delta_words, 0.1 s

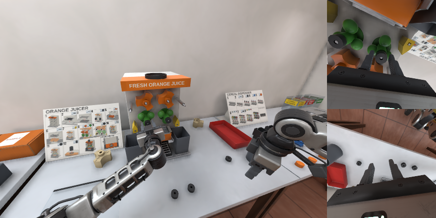R 306 349 254, -2 99 15, -70 9 -70, 42. L -79 302 468, -26 0 97, -95 16 -26, 42. Base. Camera 541, 0 42 91, 100 0 0

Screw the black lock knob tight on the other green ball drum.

R right 0 L right 1 tipaway 7 tipright 27 B500500500
